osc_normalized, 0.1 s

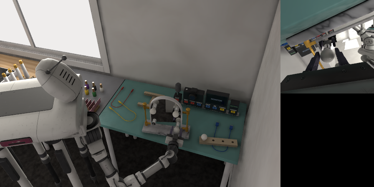R 768 145 85, 38 93 2, -91 37 16, 50. Base. Camera 482 -970 1415, 4 75 -66, 99 -12 -8

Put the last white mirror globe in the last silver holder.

[-0.014, -0.037, -0.001, 0.000, 0.000, 0.000, 0.09, 0.000, 0.000, 0.000]
